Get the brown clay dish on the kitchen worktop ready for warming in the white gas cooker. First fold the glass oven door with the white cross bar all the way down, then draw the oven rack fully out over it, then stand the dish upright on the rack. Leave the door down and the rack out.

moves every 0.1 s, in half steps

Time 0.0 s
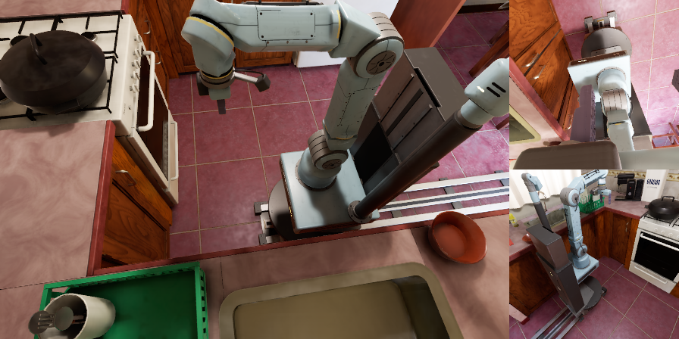C563 R485626349500600500484500599072e561593367

hold
R500504500
R500516500e500516500
R500530500e500532500
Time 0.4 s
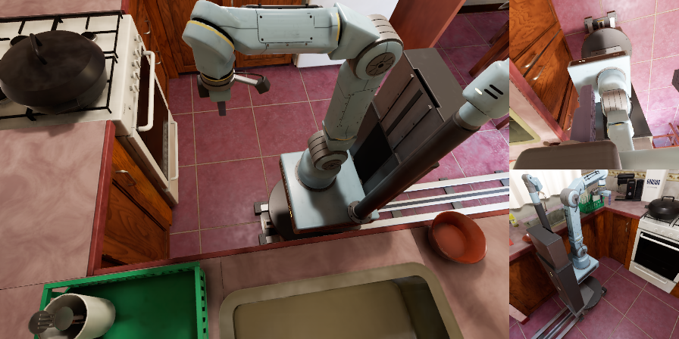C563 R485629349500600500484500599072e562594367

R500542500e500542500
R500552500e502542499
R500550500e503542501
R500544500e500542500
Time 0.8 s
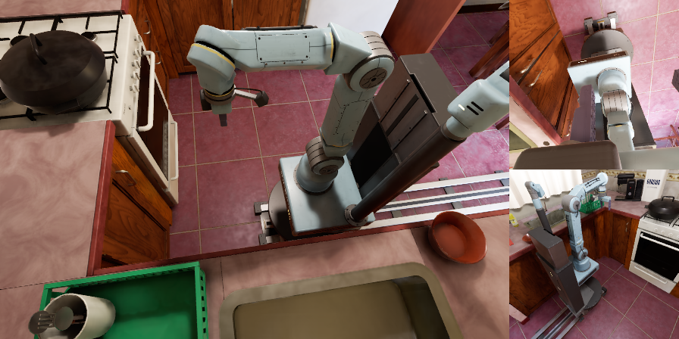C563 R485639349500600500484500599072e562603367

R500542500e500542500
R500540500e500540500
R500538500e500542500
R500540500e500542500
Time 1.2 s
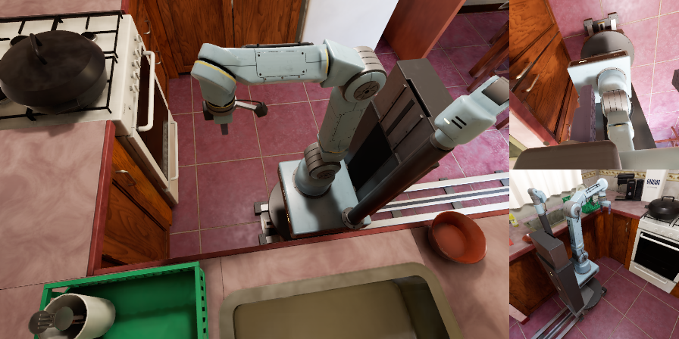C563 R485648349500600500484500599072e562612367

R500542500e500542500
R500538500e500542500
R500530500e497542499
R500518500e497530499
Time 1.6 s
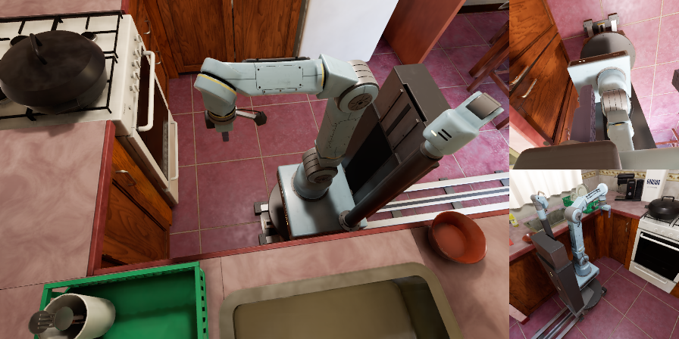C563 R485655349500600500484500599072e562622366

hold
hold
hold
hold
hold
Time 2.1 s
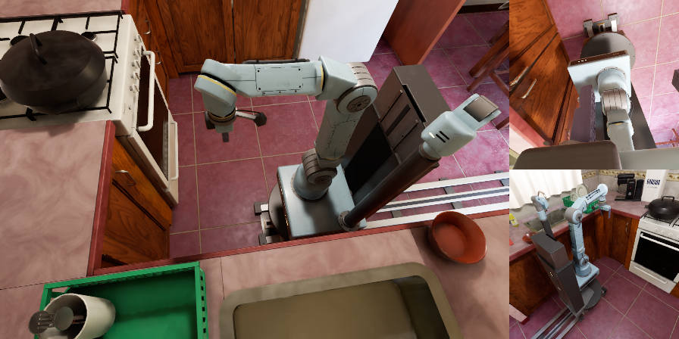C563 R485656349500600500484500599072e561623366

R483512517497508503470
R467524535491518506500
R452534552488526507500
R445538561488530509500
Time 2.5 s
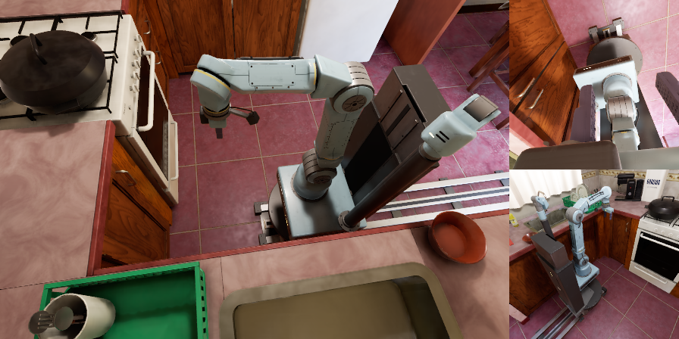C563 R478660356496600494496505600051e559623367

R439542567487532511500
R436544566485532512500
R435542569485534512500
R434544572487534510500
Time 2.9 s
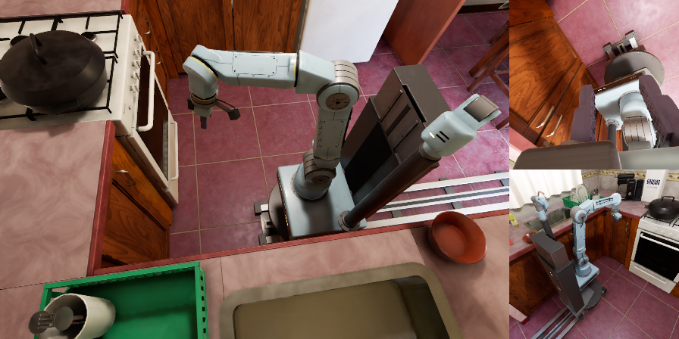C563 R464669370486598486519516597042e552624369

R436544571487534510500
R436544571485534512500
R437542568485532512500
R437542568485534512500
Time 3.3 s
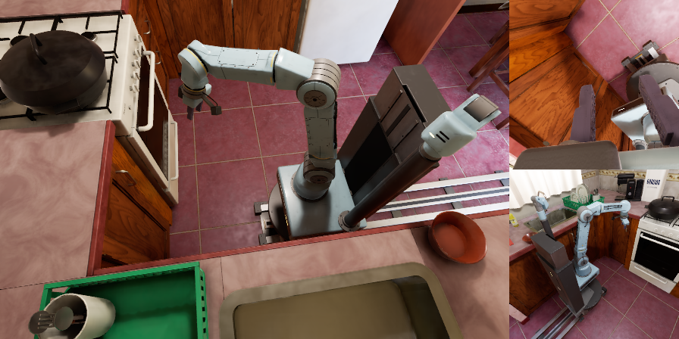C563 R451678386474595481541529587042e541626373

R435544569485534512500
R436542571485534512500
R434544572487534510500
R435542569487534510500
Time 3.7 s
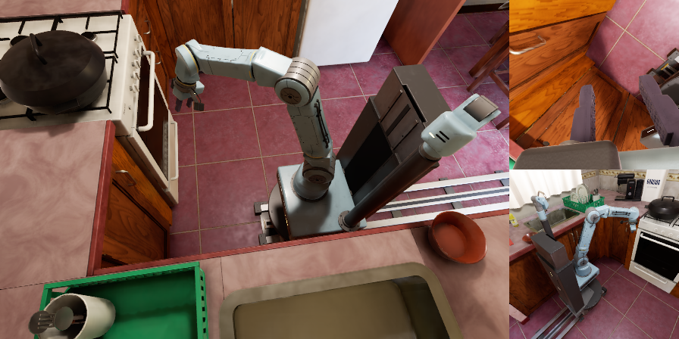C563 R436688401462590479558541570042e529631378

R435542569485534512500
R436542571485534512500
R434542572485534512500
R435542569485534512500
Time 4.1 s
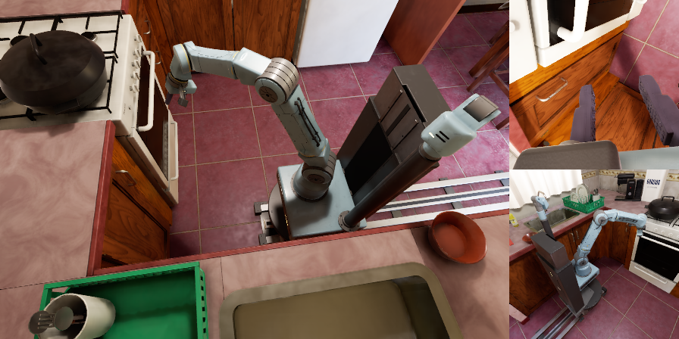C563 R422697416450584481570553549042e516638386

R434544572485534512500
R435542569487532511500
R440538565487530511500
R448534557487528510500
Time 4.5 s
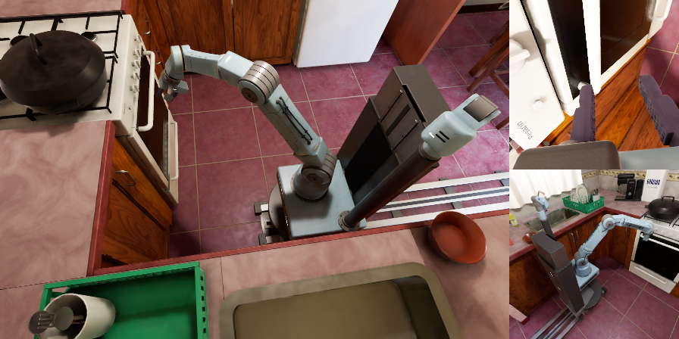C563 R410705430440579485574561528042e505648394

R456528547490524508500
R465522536494518507500
R480512519495510504500
hold
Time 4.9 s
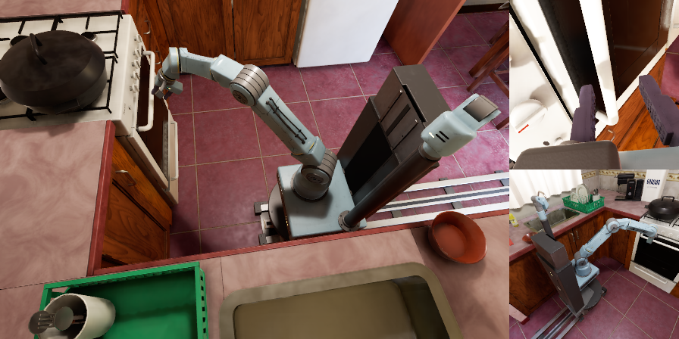C563 R401711440434575490574567511042e499655399

hold
hold
R486512497
R472526494
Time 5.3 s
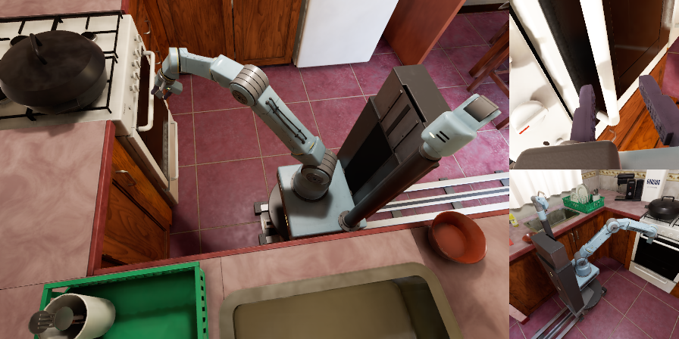C563 R401711440434574490573567511042e498655399

R460538492
R463538493
R467538494
R474532495
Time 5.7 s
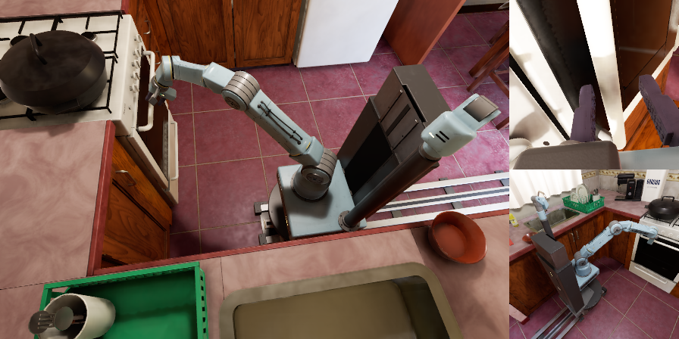C563 R392719438434574490574567511042e492663400

R482528498
R487526499
hold
R497504499
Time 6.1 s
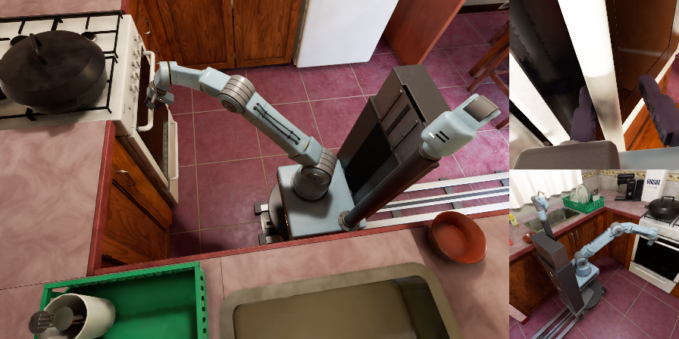C563 R389724437434574490574567511042e489667400

hold
hold
R500500500500500500470
hold
hold
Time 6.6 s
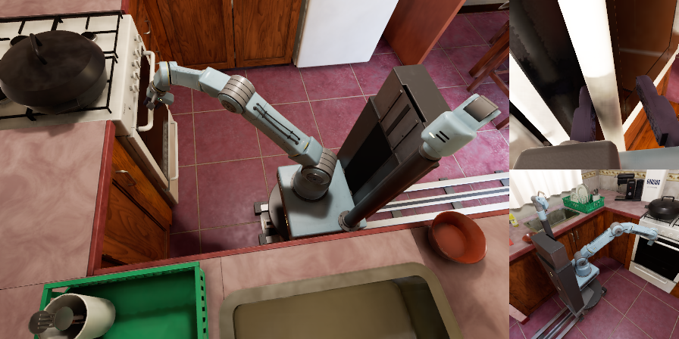C563 R389724437434574490574567511039e489667400

hold
hold
hold
hold
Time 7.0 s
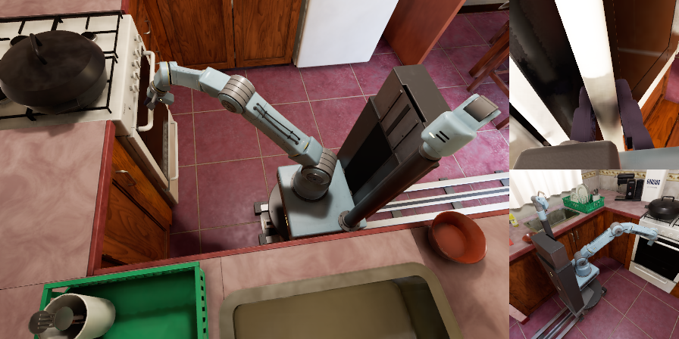C563 R390725438434574490574567511020e489667400

hold
R510498503501500502490
R526500507500500506500e520476501
R551504510499500509500e536458509
R574508514497500510500e556446521
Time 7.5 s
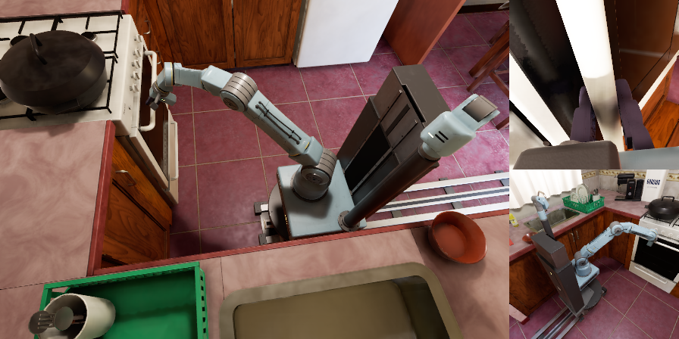C563 R393725438431571490570570511020e492663401

R590516516496500512500e569444533
R602522518497500514500
R607528520497500514500
R609534519496500517500
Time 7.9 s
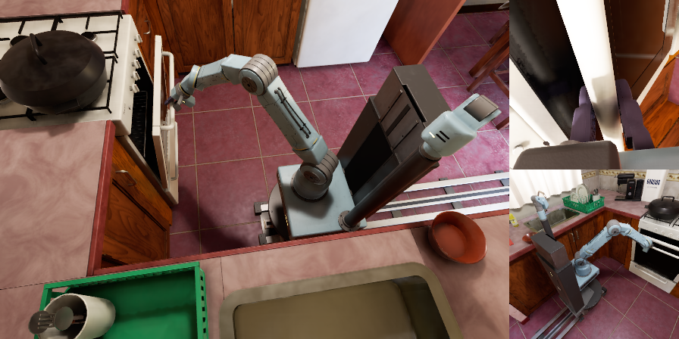C563 R412728441423562488562578510020e508652410

R606540518496500517500
R602546518498500516500
R601552516498500516500
R599556517496500517500
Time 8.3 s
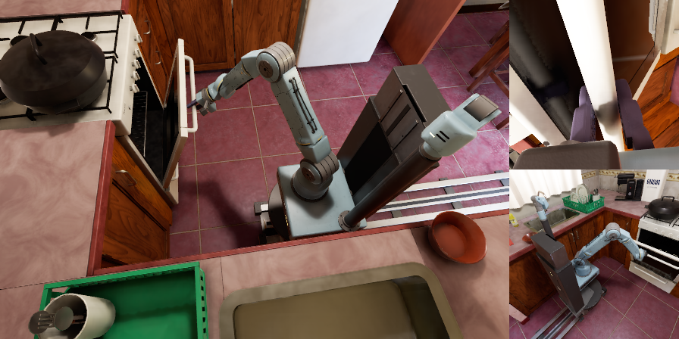C563 R434737444415551487550586508020e521650420

R592560515496500517500
R589566514497500519500
R584570512496500517500
R582574512498500516500
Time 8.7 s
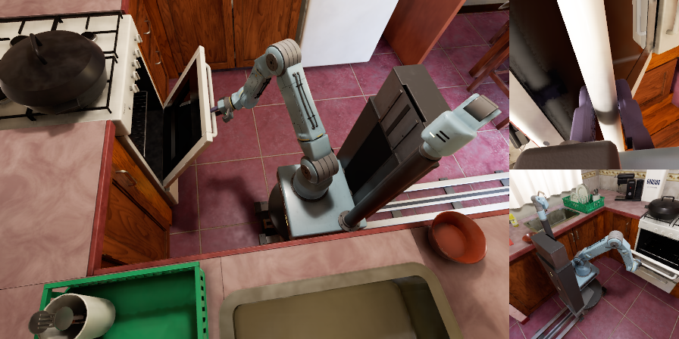C563 R453750447408537486537593506020e527658434

R575576511498500516500
R573584510496500517500
R568584508497500519500
R563590507496500517500
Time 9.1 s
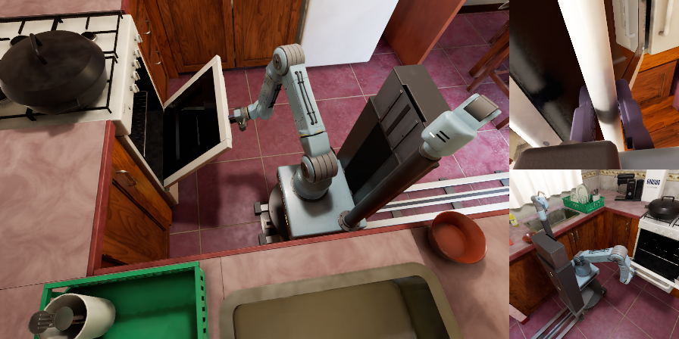C563 R468767450404524485523597504020e536676452

R558590505498500516500
R553594505498500516500
R549598504496500517500
R542598503497500519500
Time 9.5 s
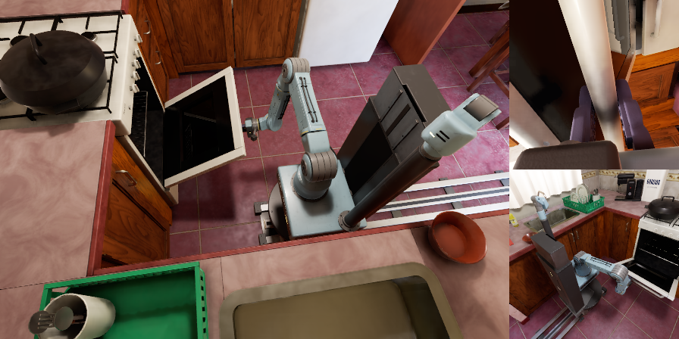C563 R478784452402512485512599502020e548703466

R537600500498500516500
R534604499498500516500
R528606500498500516500
R523604497498500516500
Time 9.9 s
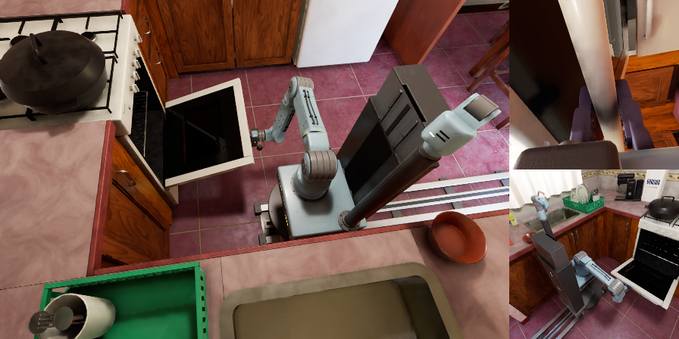C563 R486808453401495485496600499020e558732469

R517604495498500516500
R511596496498500516500
R509584494499500513500
R504564494499500509500
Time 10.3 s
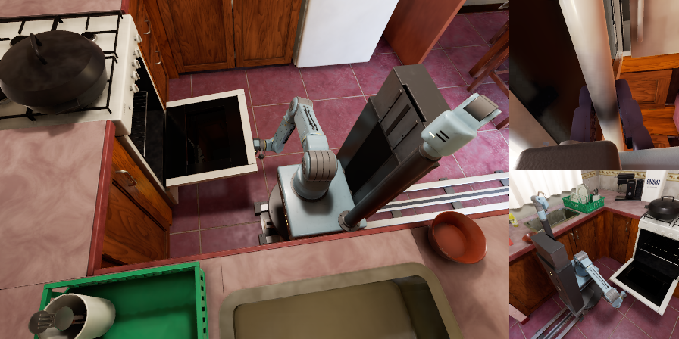C563 R488828454403482486482598497020e562759464

R503550492500498504500
R501538493499498503500
R501526493
R503514492
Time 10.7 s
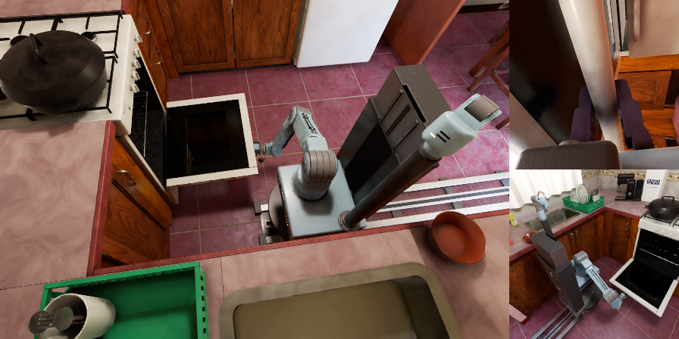C563 R488834454404478485478597497020e562768460

R503514492501500497500
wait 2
R501506497499500498516
R502498499
R503494501
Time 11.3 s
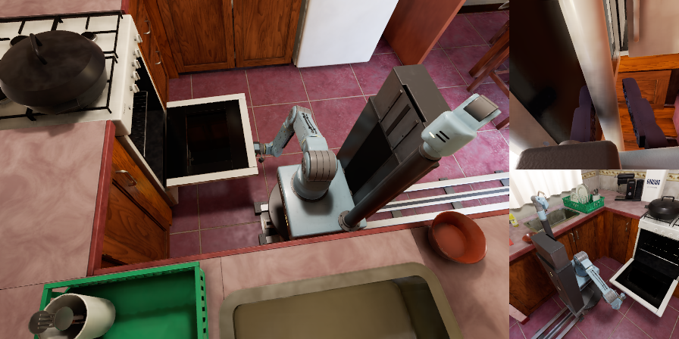C563 R489834454404478485479598496033e562768460

R508492503
R526498505502500499500
R548504507501500497500
R574506512500500496500
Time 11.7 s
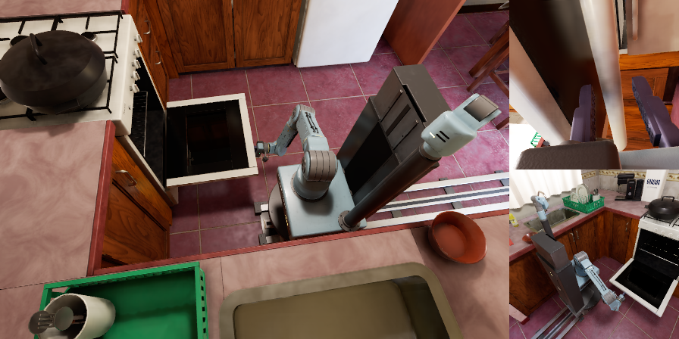C563 R496834455403480485480598497036e566767461

R593500512501500493500
R595480512502500488500
R589456512502500484500
R566428508503498480500
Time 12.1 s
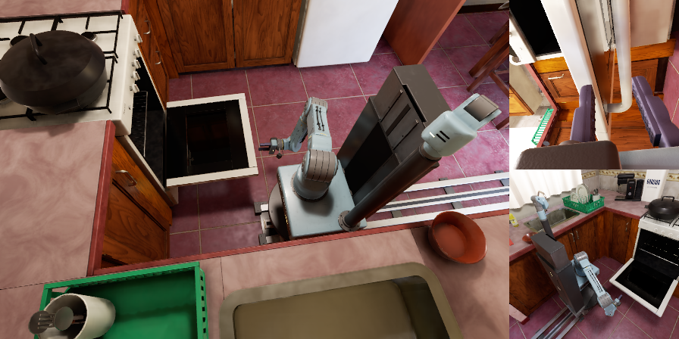C563 R516828457402490486490599498036e580756464

R536406505504498479500e506362532
R509396501504498479500e484354526
R489396500503500481500e470360516
R469402497502500484500e453370506
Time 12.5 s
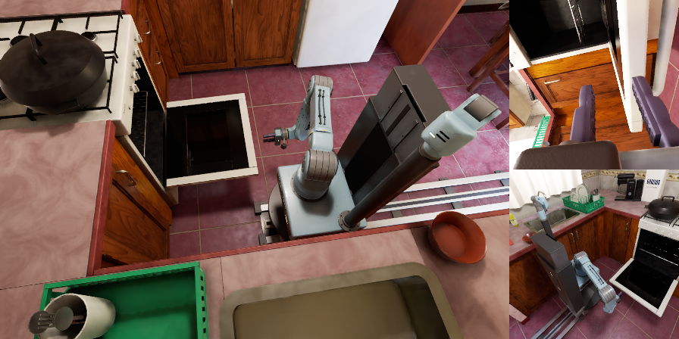C563 R517806457401506485506600501036e578727469

R448408493503500486500e435380498
R428428486503500490500e428410492
R413442483500498494500
R401456479
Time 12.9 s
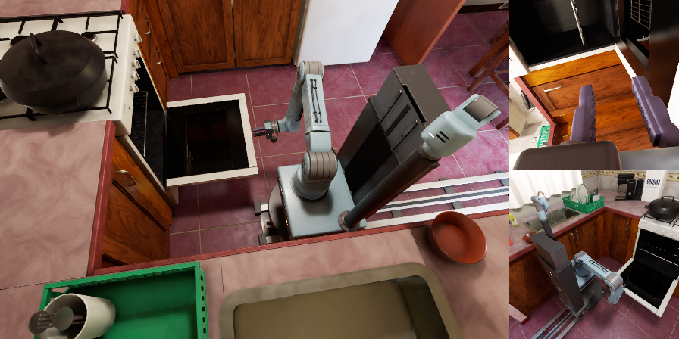C563 R501791454402513485513599502036e562705468

R398470476500500500500
R394478471
R396482472501500502500
R392486472
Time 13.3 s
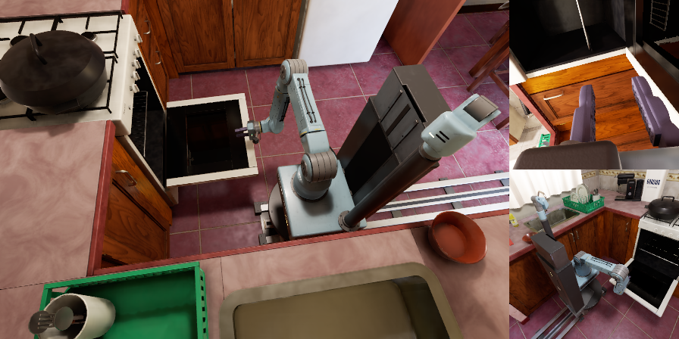C563 R480786449402512484512599502036e545701464

R396488472499502503500
R394490471500502504500
R396492472500500504500
R394494471
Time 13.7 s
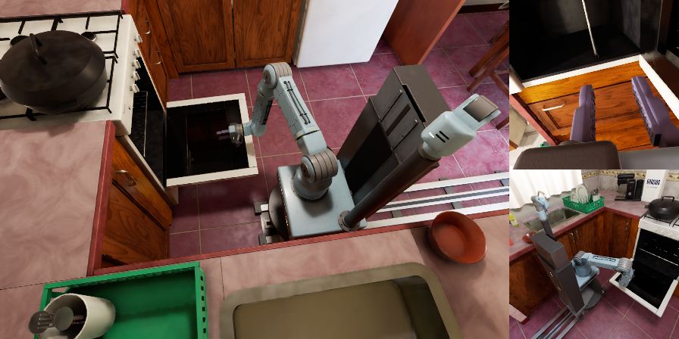C563 R455784442402509485509600502036e527701459

R394494471499500503500
R395494473500502504500e435512468
R393494474500502504500
R393496476500500504500
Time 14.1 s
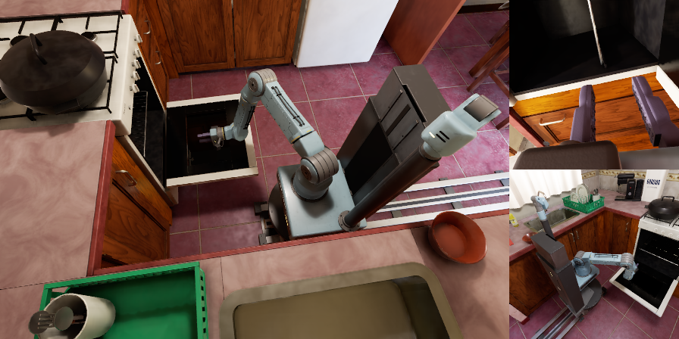C563 R432783436401506485506600501036e512703451

R393498474
R392498476499500503500
R392498478500502504500e445530459
R396500481
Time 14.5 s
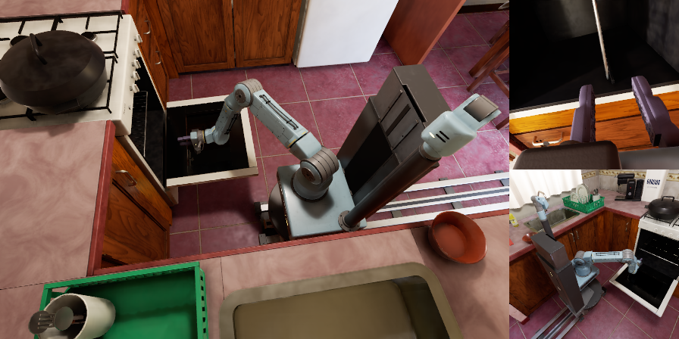C563 R408782431401503485503600501036e498709442

R398500480499500503500
R400500482499500503500
R409502487499500503500
R425502489501500502500
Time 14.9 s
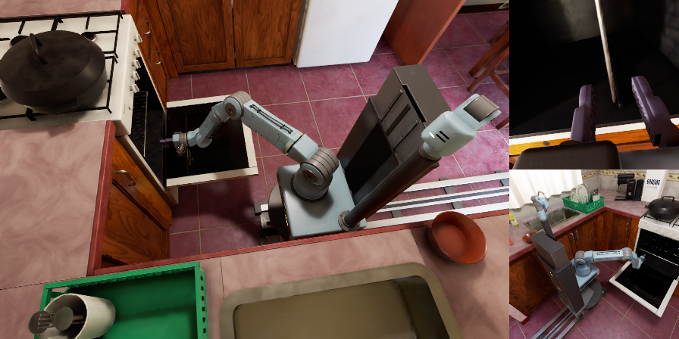C563 R387782427401500484500600500036e488716432

R446502494501502502500
R473500498
hold
hold
hold
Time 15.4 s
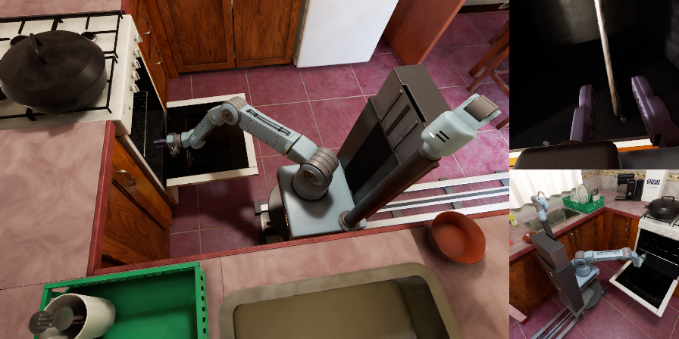C563 R382782426401500485500600500036e484720428

R480504499
R459506495
R449510490
R448508493
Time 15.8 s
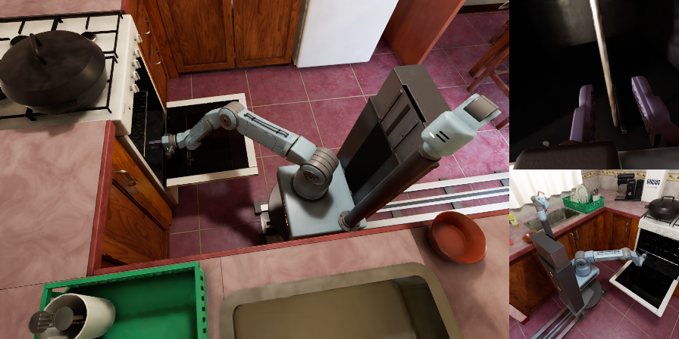C563 R375783425401500485500600500036e481726424

R450508492
R458506493
R468508495
R475506497
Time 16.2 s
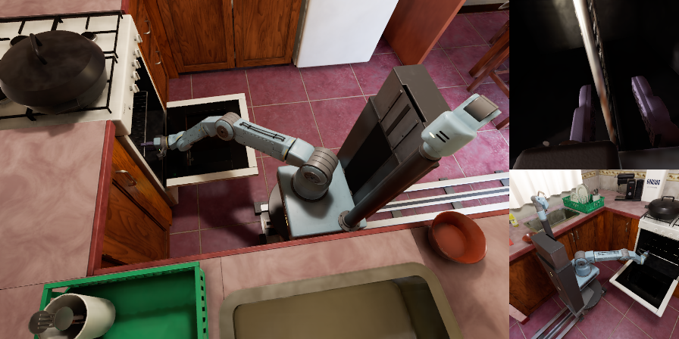C563 R365785424401500485500600500036e478735418

R484504498
hold
hold
hold
